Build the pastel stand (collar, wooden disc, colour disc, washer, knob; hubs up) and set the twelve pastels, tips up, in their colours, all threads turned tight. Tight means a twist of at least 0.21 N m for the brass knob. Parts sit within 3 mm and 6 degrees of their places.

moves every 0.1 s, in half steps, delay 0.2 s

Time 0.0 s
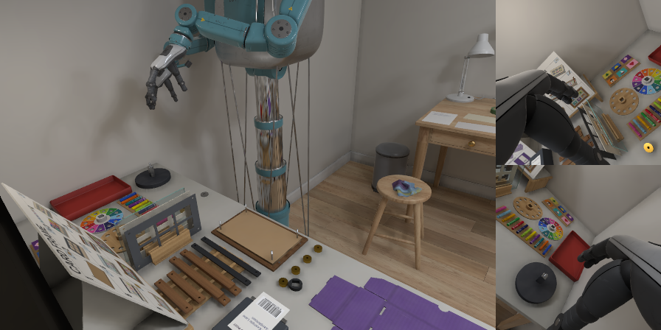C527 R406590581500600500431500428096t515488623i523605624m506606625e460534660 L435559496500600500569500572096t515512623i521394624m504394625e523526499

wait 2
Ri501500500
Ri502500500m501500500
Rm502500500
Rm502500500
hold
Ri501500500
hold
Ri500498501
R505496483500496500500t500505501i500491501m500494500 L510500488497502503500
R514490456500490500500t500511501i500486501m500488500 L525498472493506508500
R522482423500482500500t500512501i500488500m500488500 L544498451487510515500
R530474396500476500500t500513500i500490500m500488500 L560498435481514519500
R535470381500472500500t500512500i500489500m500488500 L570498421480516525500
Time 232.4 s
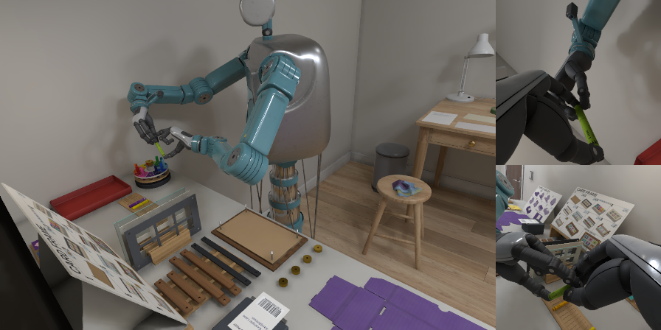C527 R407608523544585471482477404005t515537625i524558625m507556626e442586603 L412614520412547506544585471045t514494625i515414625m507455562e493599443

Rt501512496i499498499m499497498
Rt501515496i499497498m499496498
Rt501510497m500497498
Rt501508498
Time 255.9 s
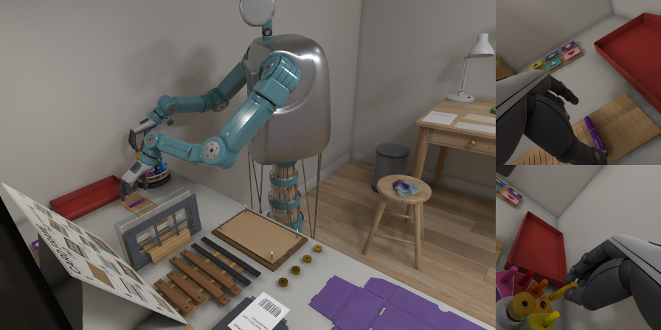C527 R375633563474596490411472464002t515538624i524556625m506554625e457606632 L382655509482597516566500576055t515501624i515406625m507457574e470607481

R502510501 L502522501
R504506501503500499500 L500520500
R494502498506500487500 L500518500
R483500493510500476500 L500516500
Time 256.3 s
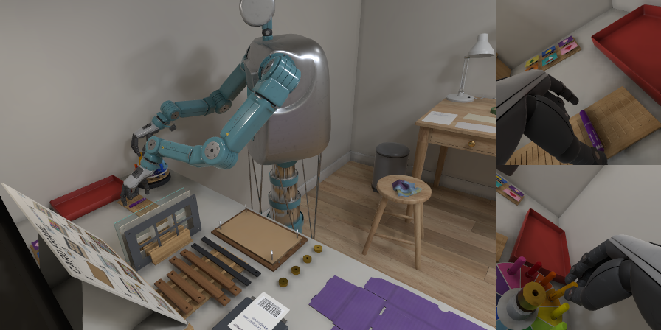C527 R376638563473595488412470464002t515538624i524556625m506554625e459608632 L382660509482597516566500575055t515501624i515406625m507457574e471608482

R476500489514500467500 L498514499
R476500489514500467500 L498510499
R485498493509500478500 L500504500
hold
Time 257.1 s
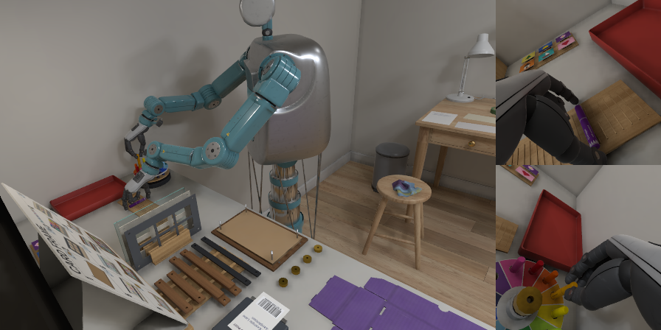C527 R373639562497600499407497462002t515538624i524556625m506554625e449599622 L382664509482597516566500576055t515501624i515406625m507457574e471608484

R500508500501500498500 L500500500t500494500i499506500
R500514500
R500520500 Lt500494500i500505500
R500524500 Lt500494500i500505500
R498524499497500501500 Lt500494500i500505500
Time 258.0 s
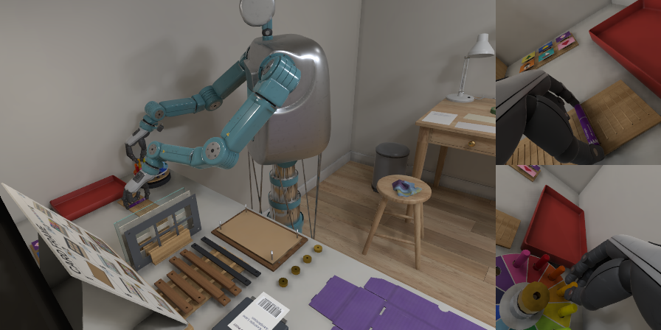C527 R372645562497600497408496462002t515538624i524556625m506554625e450600621 L382664509482597516566500576045t515494624i515412625m507457574e471608484

Lt500486500i501513500m500500497
Li501513500m500500497
Lm500500497
Lm500500497
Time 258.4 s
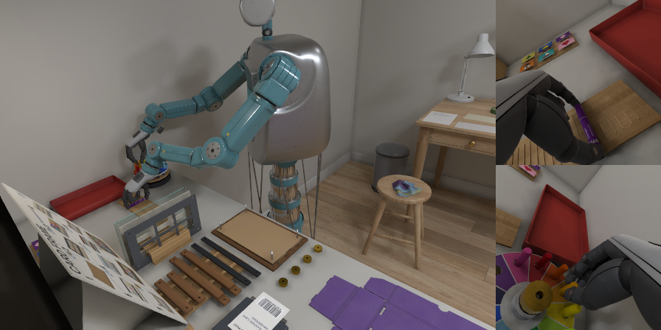C527 R372647562497600496408496462002t515538624i524556625m506554625e450601621 L382664509482597516566500576043t515493624i515413625m507456571e471608484

Rt501506498i499496498m500498499 L500490500
R500496500t500501500i500499500m500499500 L500470500m500500497
R500490500t500499500i500501500m500501500 L507450504492508506500
R500480500t500498500i500502500m500502500 L522438509479520512500m500500497
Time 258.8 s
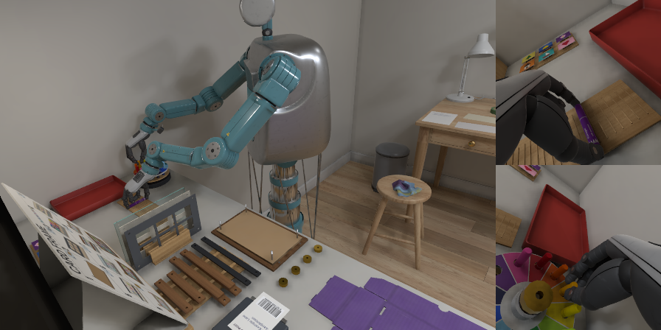C527 R372647562497600496408496462002t515538624i524556625m506554625e450601621 L382663509482597516566500576043t515493624i515413625m507456567e471608484

R500470500t500498500i500502500m500503500 L539432516467532519500e524504449
R500460500t500497500i500503500m500503500 L552428522459542525500
R507450492496494499500t500492500i499508500m500509500 L557428524455548530500m500499499
R519438479490480497500m500509500e488482517 L561428525455548532500
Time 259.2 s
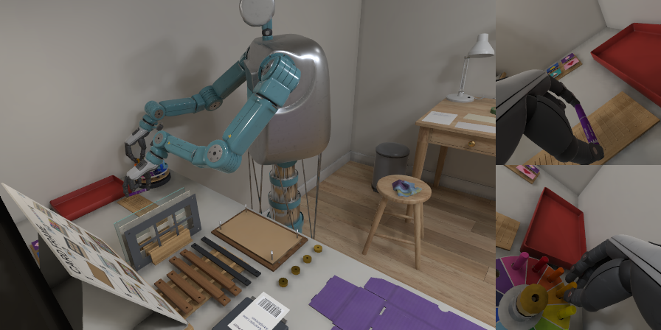C527 R372643562497600496408496462007t515536624i525558626m506556625e450600621 L386651510475597506574515565043t515493624i515413625m507456564e474609477

R533428462483464495500 L562428523457548537500
R546422447475450492500 L562430521462550543500
R553418437471440491500t501499500 L561432519466550544500e539476428
R557414432470436489500 L559434518471548546500e538470430
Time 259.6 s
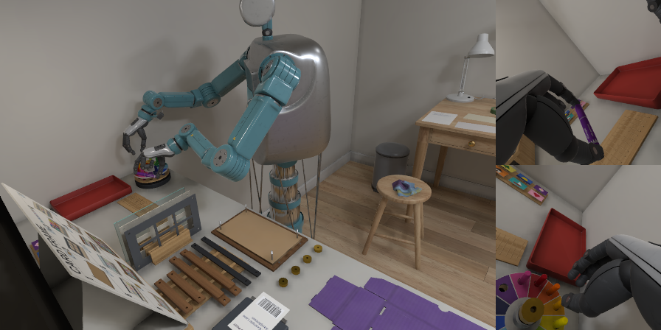C527 R376631557500599490413495450022t514528625i524566626m506566625e448597624 L398635514451587489582550528044t515493624i515413625m507455563e481608464

R557416430471436485500 L552440516478544545500e536470438
R555420431474438482500 L542452513481538540500
R552426434479442481500 L528462511484532533500
R548434439481446481500 L514476509488526526500
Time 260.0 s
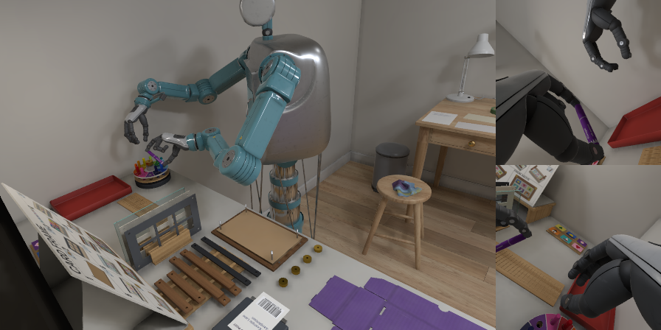C527 R388613543516595473442487420023t515528624i524566626m506566625e444591621 L409620518423564494564576489044t515493624i515413625m507455563e489603449

R544456445484454485500 L505486506493516517500
R542486452487466488500 L499496502498508508500
R538514464492480491500 Lt502487500
R530534476
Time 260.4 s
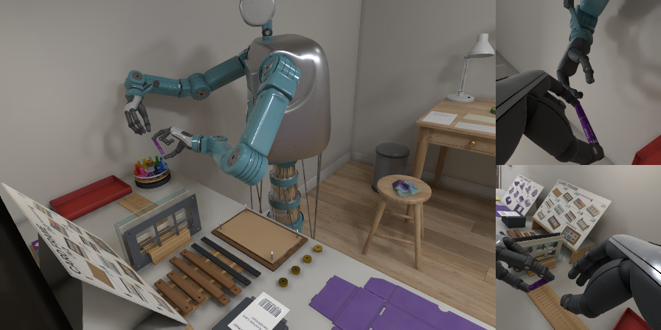C527 R398600530538588470474479406024t515528624i524566626m506566625e439581607 L413614520412548505545585472044t515493624i515413625m507455563e492599443

R524540484
R518536491
R511526493
hold
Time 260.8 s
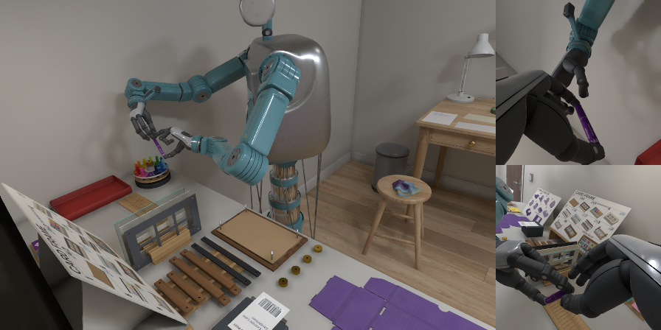C527 R405604524544585471482477404024t515528624i524566626m506566625e441584603 L412614520412547506544585471044t516493625i515413625m507455563e492599443

hold
hold
Rt500505500i500494500m500495500
hold
Rt500505500i500494500m500495500
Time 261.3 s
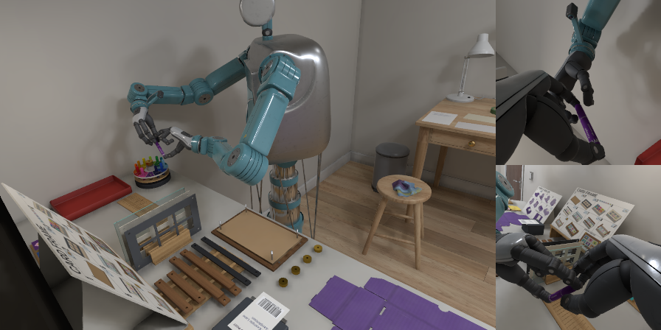C527 R407608523544585471482477404024t515528624i524566626m506566625e443587603 L412614520412547506544585471044t516493625i515413625m507455563e492599443

Rt500505500i500494500m500495500
Rt500505500i500494500m500495500
Rt500505500i500493500m500495500 Lt499487499
Rt499500500i500493500m500495500
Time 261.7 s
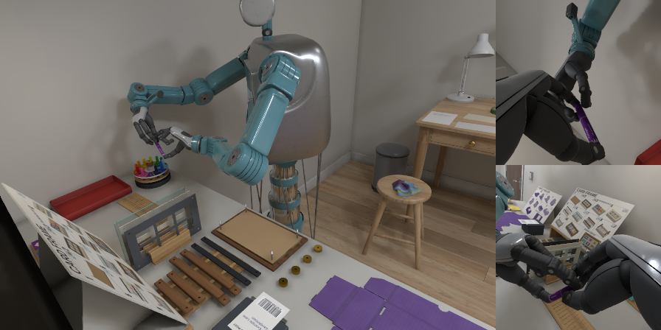C527 R407608523544585471482477404011t515533625i524559626m506560625e442587603 L412614520412547506544585471044t516493625i515413625m507455563e492599443

Ri500498499m500495500
Rm500495500
Rt501508498i499495498m500499499
Rt501513496i498493498m500499498
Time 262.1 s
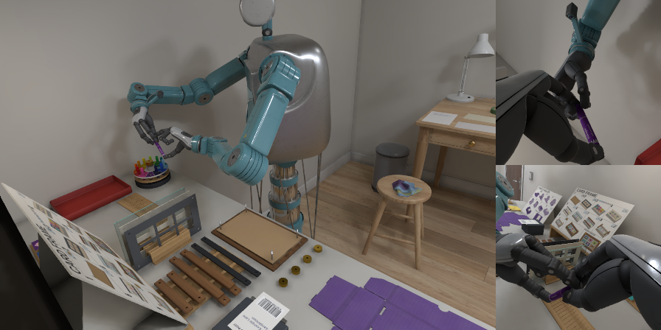C527 R407608523544585471482477404005t515534625i525554627m506554626e442587603 L412614520412547506544585471044t515493624i516413625m507455563e492599443

hold
Rt501511497m500497498 Lt502487500
hold
Rt502510497
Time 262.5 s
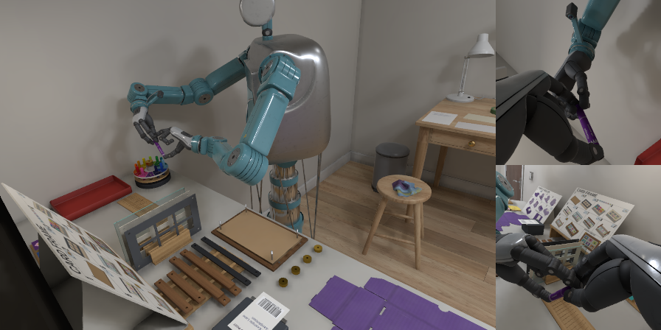C527 R407608523544585471482477404003t515536624i524553626m506555625e442587603 L412614520412547506544585471044t515493624i515413625m507455563e492599443

hold
hold
R497502501 L499500502t500493500i500507500
R496502501 L497502501t499500500i500501500
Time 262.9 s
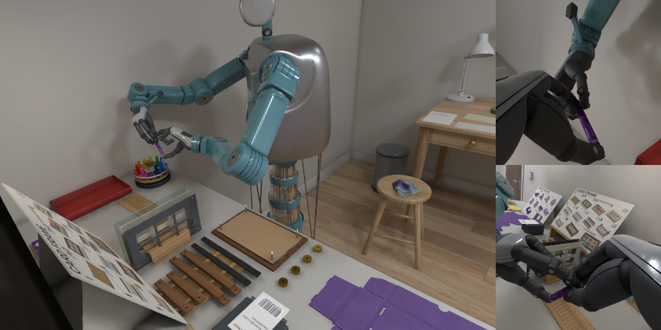C527 R407608523544585471482477404003t515536625i524554626m507554625e442587603 L412614520412547506544585471044t516493625i515413625m507455563e492599443

R494504500 Lt500501500i500499500
R489506501 L503498499t500501500i500498500
R477512501 L519488500t500502500i500498500
R467518506501502504500e489472495 L536486499501502498500t500503500i500497500
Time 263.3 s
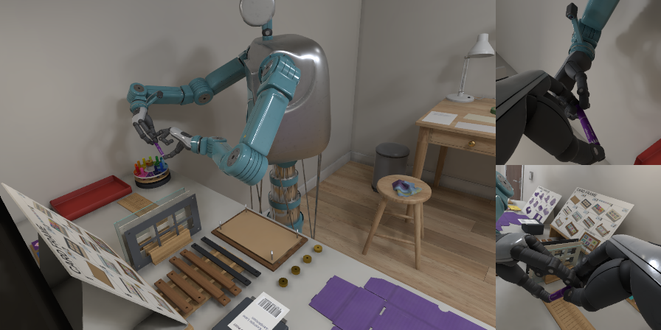C527 R406608523544585471482477404003t515536624i524554626m507554625e442586602 L412614520412547506544585471046t515494625i515412625m507455563e492599443

R465524527504514516500e496506541 L534510504503514482500t500505500i500494500m500501504
R465530552506526529500t501510497i498493498m499496498 L522540511506528466500i500496500m500500506
R470534570507534540500t501509497 L511560518509536459500t500503500m500500506
R472536577509538545500 L507566519509538457500m500500506
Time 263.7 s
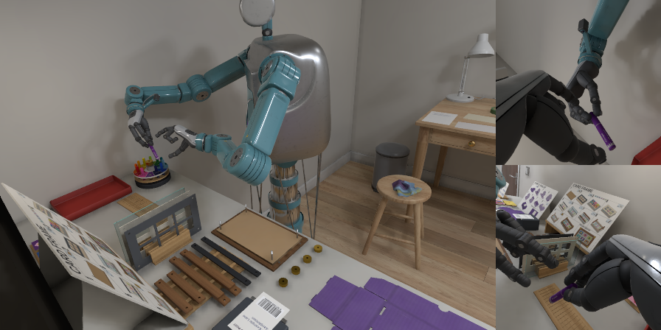C527 R400612525539587471479477405003t515536624i524554626m507555625e441584604 L417614520415551509547583470051t516497625i515408625m507456564e495597440

R476536572510538543500t502510497e541556592 L504560514508532461500m500501505e486468485
R479536562509534538500t502511497i499493497 L501546509506526468500
R485542543508524528500t503512496i498492497m500495498 L500526506501516482500m499500502
R490550524505514516500i498493497m500496498
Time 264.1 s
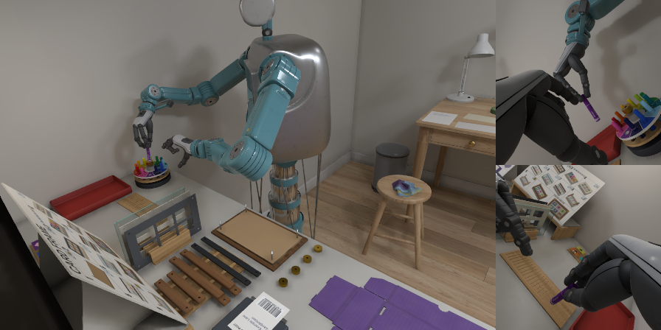C527 R393620540504596471462475411002t514536624i524553626m506554625e447596625 L420627525438572531561569461054t516500625i515406625m507456572e494591436

R495548509t502509497i498494498 Lm500500501
R499540504m500497499
R500524500 L500500500
hold
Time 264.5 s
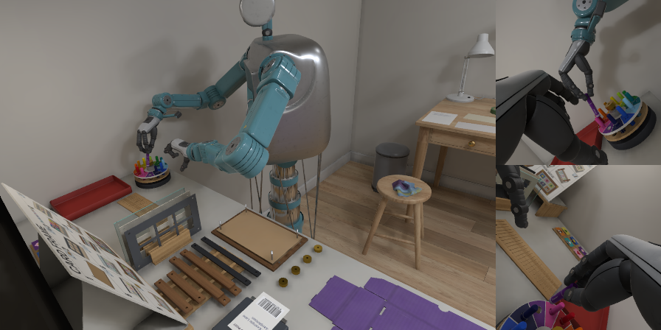C527 R390629547487596476455472415002t515537624i524553626m506554625e453602631 L421631526447576536563565457054t515500625i515406625m506457574e493589436

hold
hold
hold
R497520501492498498500
R493540502485496495500
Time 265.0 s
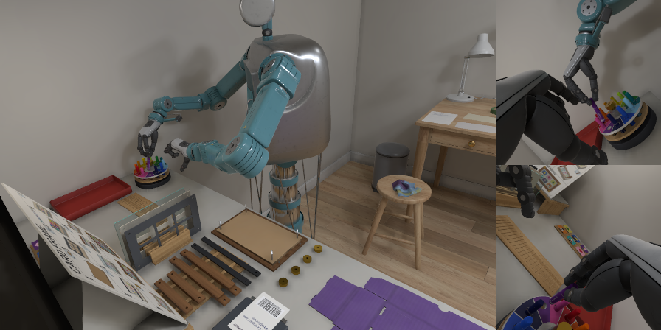C527 R390632547487596476455472415002t515537624i524553626m506554625e454603631 L421631526446576536563565457054t515500625i515406625m506457574e493589436

R495538503
R497520501494500498500
R501510503
R501508504503500499500
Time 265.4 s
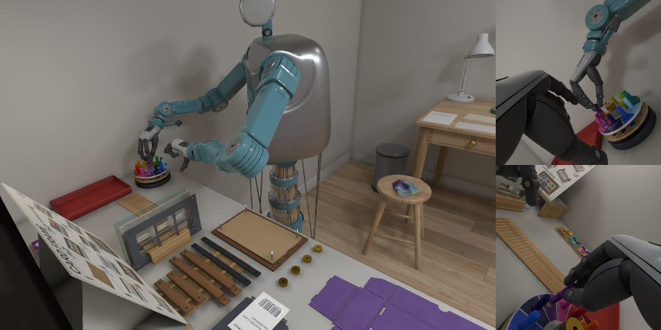C527 R389638547490595469456468416002t515537624i524553626m506554625e456605630 L420631526446576536563565457054t515500625i515406625m506457574e493589436

R497508497514500494500t502510497i498493497m500496497
R492506485525500487500t502511497i498492497m500495497
R488506477533500483500t503512496
R488510477535500481500
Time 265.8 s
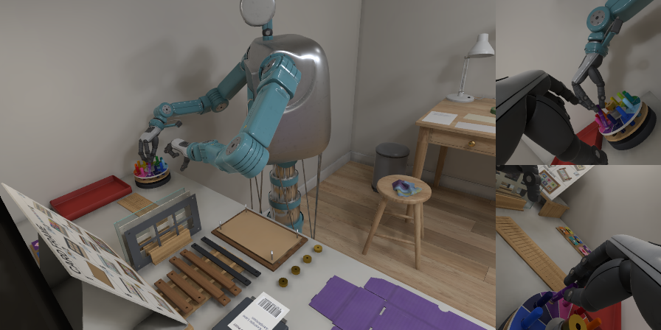C527 R389639547491595471455470416002t515537624i524553626m506554625e455605629 L421631526446576536563565457054t515500625i515406625m506457574e493589436

R491512487524500489500
hold
R501512503
hold
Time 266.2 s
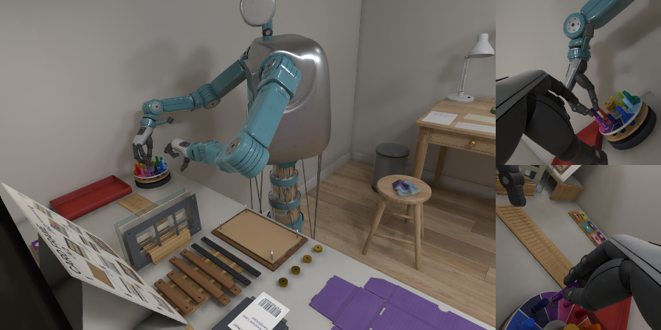C527 R387638543501599490453492412001t515537624i525553626m507554624e447597619 L421631526446576536563565457054t516500625i515406625m506457574e493589436

hold
R504504508496500501500
R507494513486500506500
R511478520471500514500
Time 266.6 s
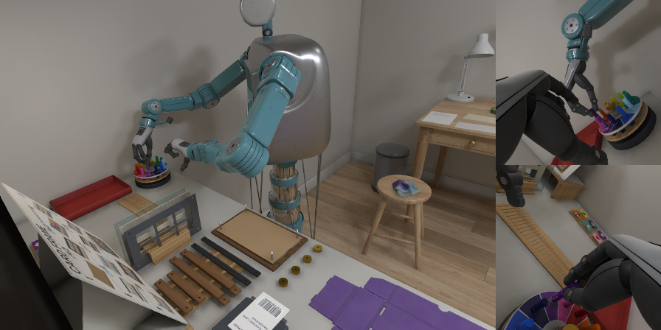C527 R387638543501600491454492412001t515537624i525553626m507554624e447597619 L421631526446576536563565457054t516500625i515406625m506457574e493589436

R511466524462500520500t502510497m499495498
R509474519472500515500t502508498m499496499
Rt502510497m499495498
Rt502509498i498493498m500497499
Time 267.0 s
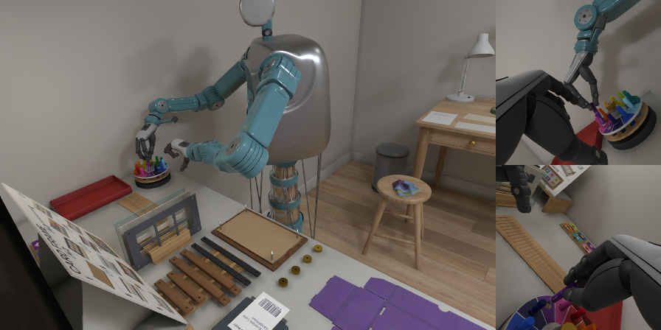C527 R388634546493596473455473415001t515537624i525553626m506555625e453603629 L421631526446576536563565457054t515500625i515406625m506457574e493589436

hold
hold
R504516501
R506532502503502499500
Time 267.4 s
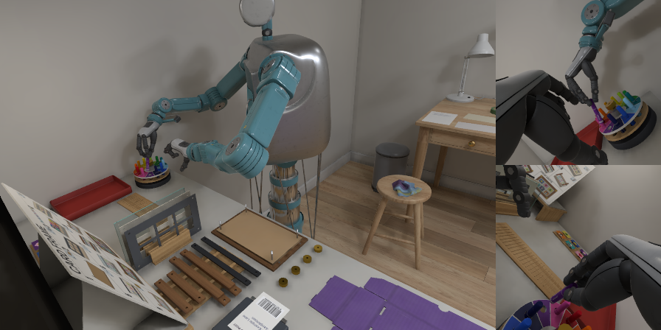C527 R389633547490594469456468416002t515537625i525553626m506554625e455604631 L420631526446576536563565457054t516500625i515406625m506457574e493589436

R504532501
R502518501503500499500
R501510503
R503506505503500499500
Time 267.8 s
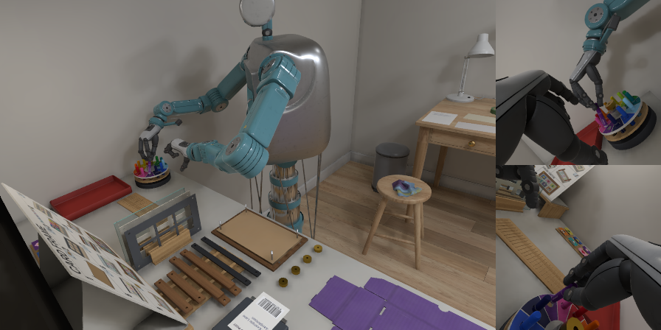C527 R389637547491595470455469416002t515537625i525553626m506554625e456605630 L421631526446576536563565457054t516500625i515406625m506457574e493589436

R497504497513500493500
R492500485524500489500
R487498475532500485500
R489500476533500483500
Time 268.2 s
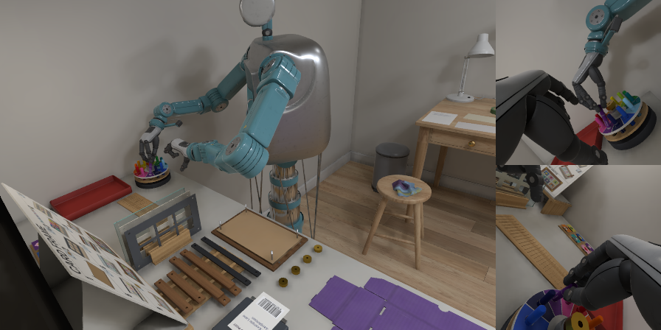C527 R390639548493596473455473415002t515537625i525553626m506554625e455605629 L421631526446576536563565457054t516500625i515406625m506457574e493589436

R492500485522500490500
hold
hold
hold
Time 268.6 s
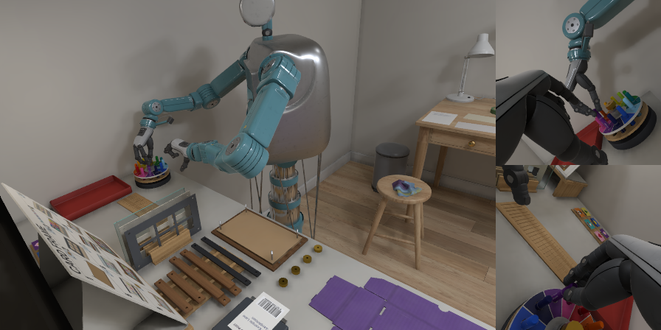C527 R388639544503600493453495412002t515537625i525553626m506554625e447597619 L420631526446576536563565457054t516500625i515406625m506457574e493589436

hold
hold
hold
R500508500501500498500
R500516500
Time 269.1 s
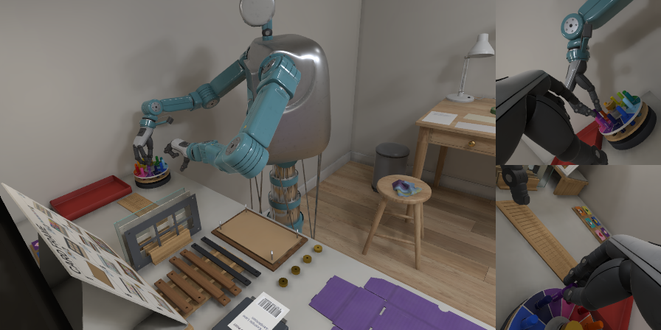C527 R388639544503600494453496412002t515537625i525553626m506554625e447597619 L421631526446576536563565457054t516500625i515406625m506457574e493589436

R500520500i497492497
R500522500
R499522497501500496500
R497520495502500494500
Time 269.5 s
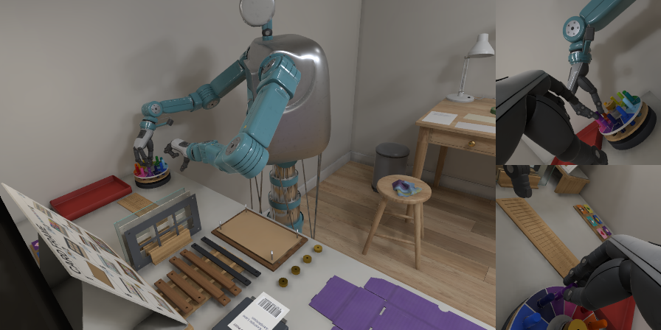C527 R388642544504600494453496412002t515537625i525553626m506554625e447597618 L420631526446576536563565457054t516500625i515406625m506457574e493589436

R499516496
R501514498501500498500
hold
hold
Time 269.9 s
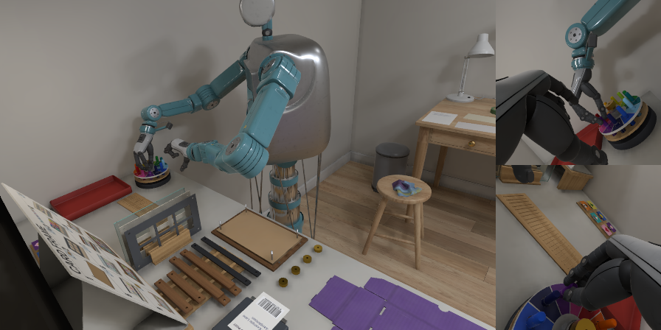C527 R387646544506600495453498412002t515537625i525553626m506554625e447597615 L420631526446576536563565457054t516500625i515406625m506457574e493589436

Rt503510497m500497498
Rt503512496i497492497m500496498
Rt503513496i497491497
Rt501506498i499495498m500498499
R500498500t500499500i500499500m500499500
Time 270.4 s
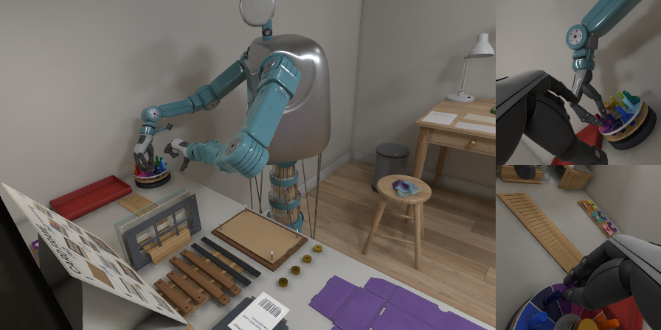C527 R387647543507600495453499412002t515537625i525553626m506554625e447597615 L421631526446576536563565457054t516500625i515406625m506457574e493589436

R500492500t500499500i500501500m500501500
R500482500t500498500i499502500m500502500
R500468500t500498500i500502500m500503500
R500454500t500498500i501507501m500503500
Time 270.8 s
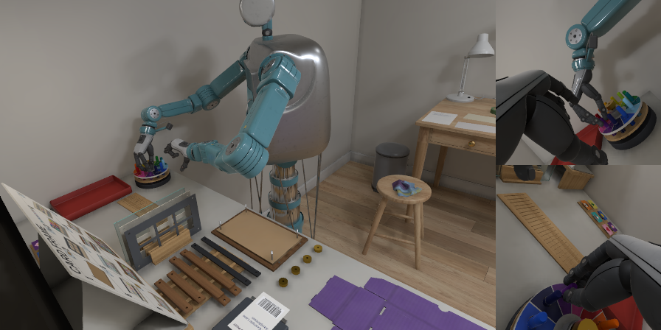C527 R388646543507600495453499412004t515535625i525554627m506555625e447597615 L420631526446576536563565457054t516500625i515406625m506457574e493589436

R493442515502508501500t501493499i501516500m500508500
R481436540503522503500t501491499i500518498m500509500
R472440563505534506500t500495500i499512499
R470448570506536506500t500499500i499503499m500504500
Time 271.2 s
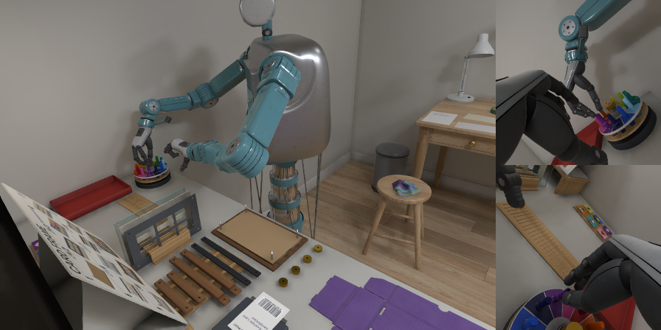C527 R387637544506600495451499413012t515531625i525558628m506559625e446595617 L421631526446576536563565457054t516500625i515406625m506457574e493589436

R472456563506534506500
R478464552505528504500
R485476535503520503500
R493488517
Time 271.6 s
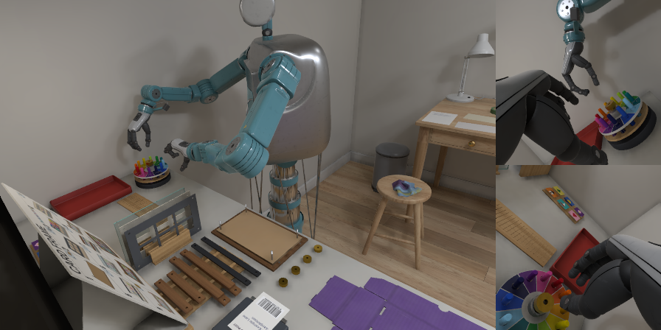C527 R381626558501600498432500427025t515526624i524568626m506566625e445593627 L421631526446576536563565457054t516500625i515406625m506457574e493589436

hold
hold
hold
hold
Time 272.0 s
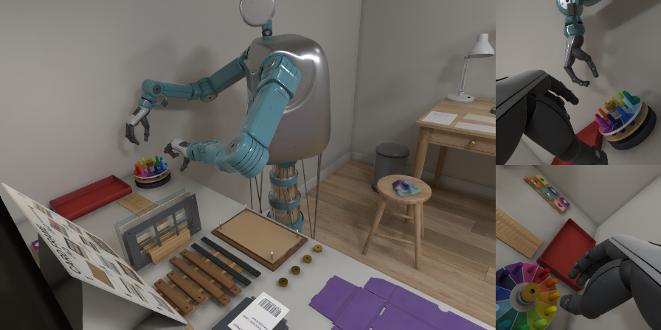C527 R379623563500600500425500433025t515527624i524567626m506567625e445592630 L421631526446576536563565457054t516500625i515406625m506457574e493589436

hold
hold
hold
hold
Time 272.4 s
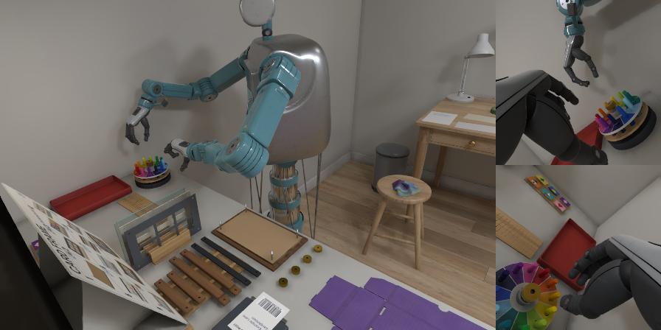C527 R379623563500600500426500433025t515527624i524567626m506567625e445592630 L421631526446576536563565457054t516500625i515406625m506457574e493589436

hold
hold
hold
hold
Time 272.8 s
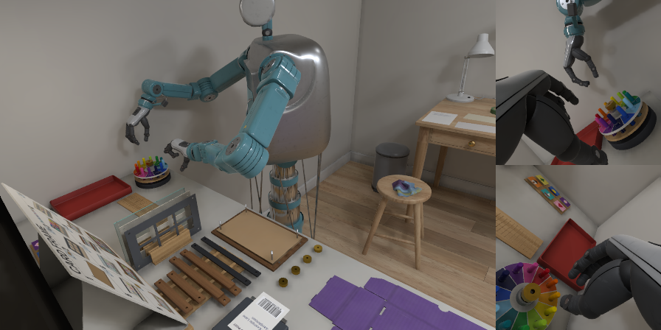C527 R379623562500600500426500433025t515527624i524567626m506567625e445592630 L421631526446576536563565457054t516500625i515406625m506457574e493589436

done
